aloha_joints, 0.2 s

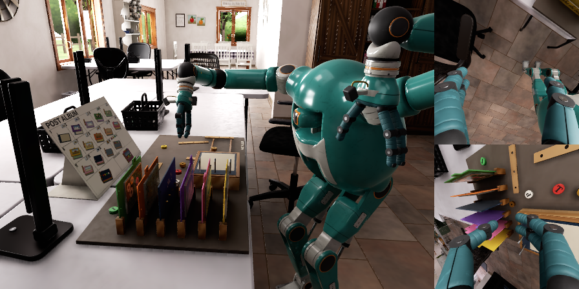R joints 91 65 -49 98 -85 68 -8, 590 -111 945, 25 52 -82, -43 -70 -57, 29, tips 0 -23 146, 12 23 147, -12 23 147. L joints 85 129 -42 120 -56 96 -66, 319 424 1053, 0 0 -100, 0 -100 0, 126, tips 0 75 145, 12 -74 147, -12 -74 147. Torso joints 394. Base. Camera 826 863 1275, -33 -87 -35, -94 35 1
[1.489, 2.259, -0.735, 2.094, -0.969, 1.677, -1.153, 1.00, 0.000, 0.075, 0.145, 0.012, -0.074, 0.147, -0.012, -0.074, 0.147, 1.589, 1.138, -0.848, 1.710, -1.484, 1.194, -0.140, 0.23, 0.000, -0.023, 0.146, 0.012, 0.023, 0.147, -0.012, 0.023, 0.147, 0.394, 0.000, 0.000, 0.000]

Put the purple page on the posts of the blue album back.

[1.489, 2.259, -0.734, 2.094, -0.969, 1.677, -1.153, 1.00, 0.000, 0.075, 0.145, 0.012, -0.074, 0.147, -0.012, -0.074, 0.147, 1.514, 1.126, -0.810, 1.758, -1.511, 1.094, -0.432, 0.23, 0.000, -0.023, 0.146, 0.012, 0.022, 0.147, -0.012, 0.022, 0.147, 0.394, 0.000, 0.000, 0.000]
